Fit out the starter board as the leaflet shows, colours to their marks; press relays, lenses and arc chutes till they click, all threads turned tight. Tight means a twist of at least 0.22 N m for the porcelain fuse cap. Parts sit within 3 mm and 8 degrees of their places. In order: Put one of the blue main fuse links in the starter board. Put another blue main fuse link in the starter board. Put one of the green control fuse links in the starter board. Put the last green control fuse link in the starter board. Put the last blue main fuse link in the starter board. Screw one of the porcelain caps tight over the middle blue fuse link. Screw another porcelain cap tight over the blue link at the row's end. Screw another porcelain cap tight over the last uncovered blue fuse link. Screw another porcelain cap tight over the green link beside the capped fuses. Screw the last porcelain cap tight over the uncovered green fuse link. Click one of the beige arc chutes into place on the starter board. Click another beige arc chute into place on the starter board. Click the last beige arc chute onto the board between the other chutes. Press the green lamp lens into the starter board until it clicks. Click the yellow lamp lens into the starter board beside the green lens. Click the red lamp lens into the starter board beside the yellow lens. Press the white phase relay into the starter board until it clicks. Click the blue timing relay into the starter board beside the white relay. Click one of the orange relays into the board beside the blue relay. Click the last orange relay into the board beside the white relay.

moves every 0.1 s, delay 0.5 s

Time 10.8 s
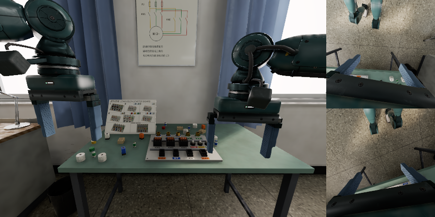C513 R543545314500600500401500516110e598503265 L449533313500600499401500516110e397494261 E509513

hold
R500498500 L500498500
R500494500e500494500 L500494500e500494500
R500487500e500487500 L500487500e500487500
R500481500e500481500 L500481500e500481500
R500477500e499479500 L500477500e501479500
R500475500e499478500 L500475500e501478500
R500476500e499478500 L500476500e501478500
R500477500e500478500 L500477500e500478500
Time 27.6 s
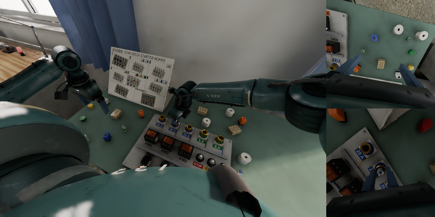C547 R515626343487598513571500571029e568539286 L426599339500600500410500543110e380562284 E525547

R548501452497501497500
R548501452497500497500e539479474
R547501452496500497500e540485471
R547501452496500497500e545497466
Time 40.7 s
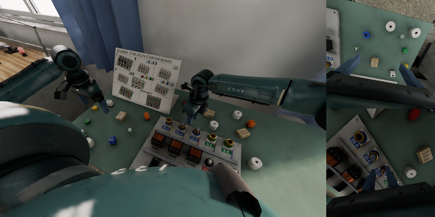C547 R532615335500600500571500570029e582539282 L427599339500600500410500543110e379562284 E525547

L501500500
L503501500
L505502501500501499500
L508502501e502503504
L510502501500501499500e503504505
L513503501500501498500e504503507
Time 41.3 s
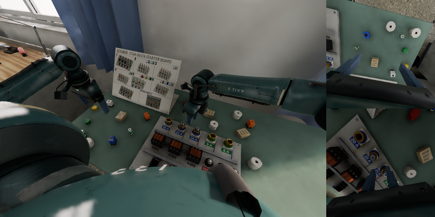C547 R532615335500600500571500570029e582539282 L427599339500600500410500543110e380562284 E525547

L514504502500502498500e503502507
L516505501500502498500e505503509
L518504501500502498500e505501510
L520504501500502498500e505500511
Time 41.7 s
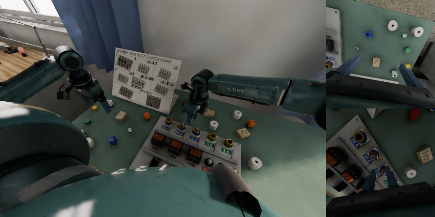C547 R532615335500600500571500570029e582539282 L429599339501600500410501543110e380561285 E525547

L521505501500503498500e505500511
L521505500500503498500e505500511
L521504500500502498500
L521504499500502499500e505498512
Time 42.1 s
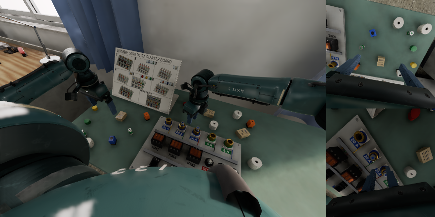C547 R532615335500600500571500570029e582539282 L435601339503600499411503546110e382563288 E525547

L521503499501503499500e506495513
L520504498e505495512
L518504497500502499500e505494511
L516504497e504492510
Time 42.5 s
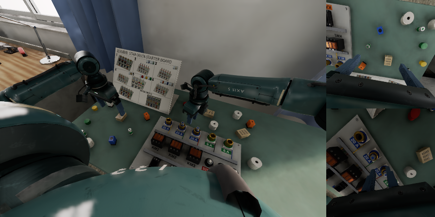C547 R532615335500600500571500570029e582539282 L444603340506600499413505549110e384562293 E525547

L515504497500501500500e503490510
L512504497e504489510
L510504497e504488509
L508504496500500501500e502490507
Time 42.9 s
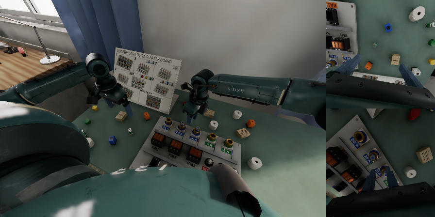C547 R532615335500600500571500570029e582539282 L453605339506600500415506552110e386561299 E525547

L506504496501499501500e502489506
L504504497501499501500e501487505
L503504497500498501500e502489505
L501504496500498501500e502488504
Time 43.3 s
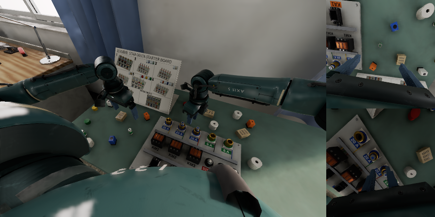C547 R532616335500600500571500570029e582539282 L459607338506600500416505553110e388557303 E525547

L500505496500498501500e500490502
L498504497500497501500e501490502
L498504497499497501500e501492502
L497504497499497501500e500492501
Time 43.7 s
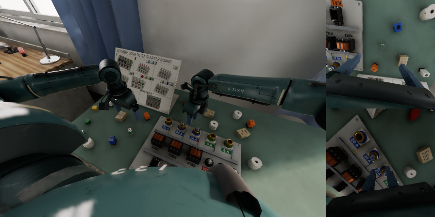C547 R532615335500600500571500570029e582539282 L461608336504600501415503553110e389553306 E525547

L497504497500497501500e499492500
L497503497500497501500e499493500
L497503498e499494500
L497503498499498500500e499495499
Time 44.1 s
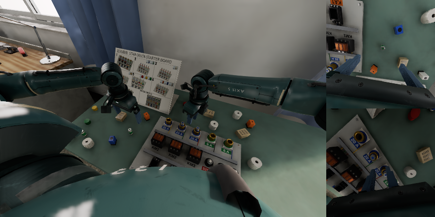C547 R532615335500600500571500570029e582539282 L461610335502600501413502549110e390548307 E525547

L497502498500497500500e499496499
L497502498e499496499
L498502499500498501500
L499501499
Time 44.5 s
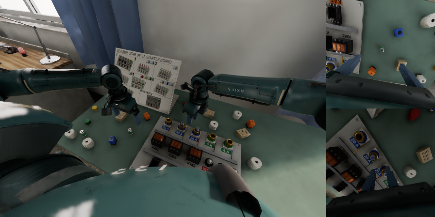C547 R532615335500600500571500570029e582539282 L460611334501600501411500546110e389545307 E525547

hold
hold
R500490500 L500508500500500499460
R500478500 L500516500499500499460
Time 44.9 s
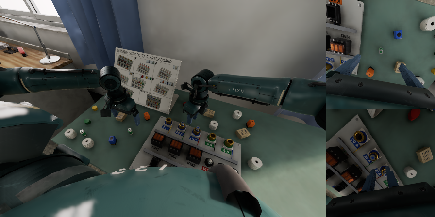C547 R532615335500600500571500570029e582539282 L458612333500600501410500543110e389543306 E525547

R500464499 L499522500499500500460
R503458497 L500523500500500500460
R512462489 L500520500501500500460
R522472479 L500513500500500500461
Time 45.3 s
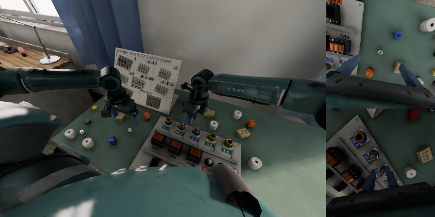C547 R532615335500600500571500570029e582539282 L458613333500600500409500542109e389543307 E525547

R533485468 L501506500500500500500
R542495461
R546501457 L500500500
R548501455
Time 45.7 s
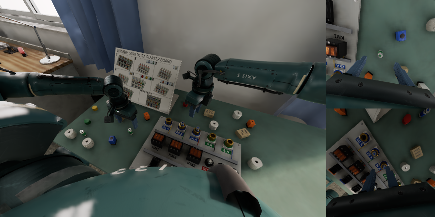C547 R534600334500600501571500571029e584532281 L458622333500600499409500542073e390545308 E525547

R547501455e542496453
R547501455e538497449
R548501455e535499444
R548501456
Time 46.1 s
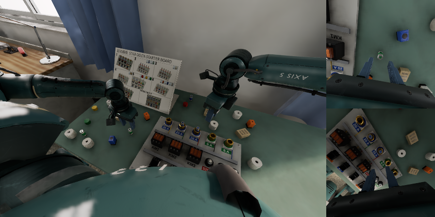C547 R548595320500600501571500570029e599526271 L458624333500600500409500542039e390546308 E525547

R547501456
R547501455
R548501455
R548501455499500500500
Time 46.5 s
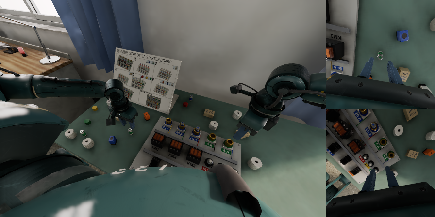C547 R567595302500600501571499570029e617525251 L458624333500600500409500542039e390546308 E525547

R547501455
R547501455
R548501456
R548501456
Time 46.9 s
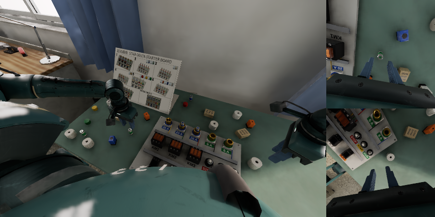C547 R587595283500600501571499570029e629528225 L458624333500600500409500542039e390546308 E525547

R545501459
R541501462
R534503469e484514470
R527505476e488513480
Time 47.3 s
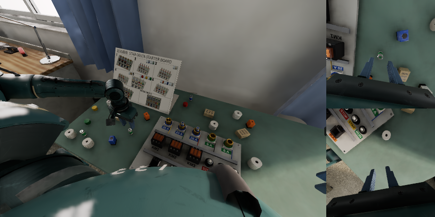C547 R606595265500600501571500570029e630535196 L458624333500600500409500542039e390546308 E525547

R517509486
R508511493
R502508498
R501503500500500500500
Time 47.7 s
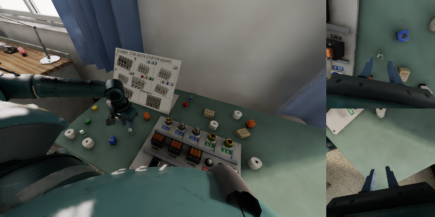C547 R624595248500600500571500570029e622543174 L458624333500600500409500542039e390546308 E525547

R500500500
hold
L500501499
L500506498
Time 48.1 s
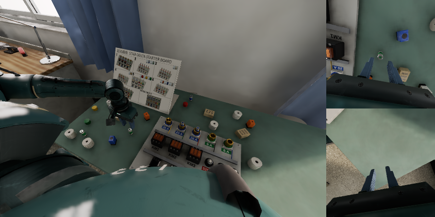C547 R630599243500600500571500570029e619546168 L458624333500600500409500542039e390546308 E525547

L500512496500500500490
L500516497
L500517498
L500513499
L499509499
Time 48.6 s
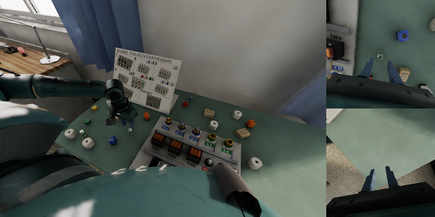C547 R630599243500600500571500570029e619546168 L458624333500600500409500542039e390546308 E525547

L500505500
L500502500
hold
L500500500500500500471
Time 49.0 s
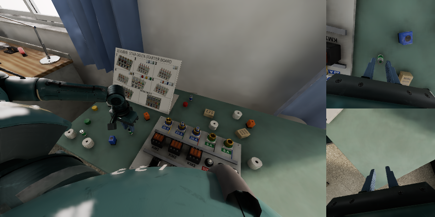C547 R630599243500600500571500570029e619546168 L458630332500600500409500542029e391547309 E525547

hold
L500500500
hold
hold
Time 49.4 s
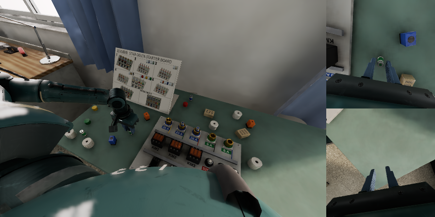C547 R630599243500600500571500570029e619546168 L458633331500600500409500542029e392548310 E525547

hold
hold
hold
L500490500
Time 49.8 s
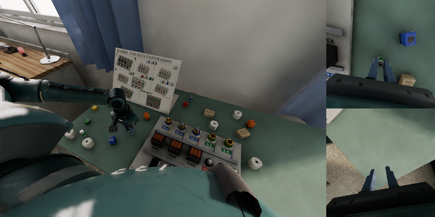C547 R630599243500600500571500570029e619546168 L458633331500600500409500542016e392548310 E525547

L500478500
L501465499
L504458499
L515462498e504489507
L528472495e518494520
L544485493
L556495491
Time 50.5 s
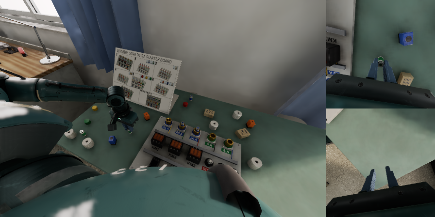C547 R630599243500600500571500570029e619546168 L458629331500600500409500542016e391547308 E525547

L562499492
L563499491
L563499491e562504531
L563500491e564503525
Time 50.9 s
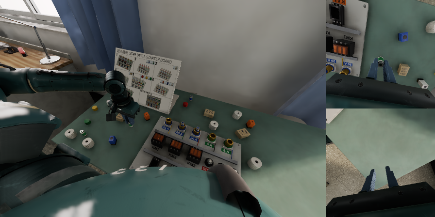C547 R630599243500600500571500570029e619546168 L464613331500600500409500542016e392543311 E525547

L563500491e564503519
L563499491
L563499491
L563499491
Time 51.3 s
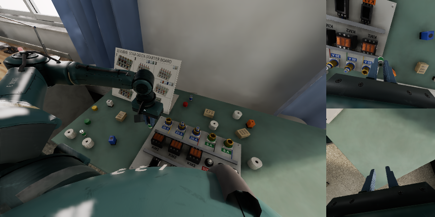C547 R630599243500600500571500570029e619546168 L489612327500600500409500542016e414546327 E525547

L563500491
L563500491e561500490
L564500491
L563499492
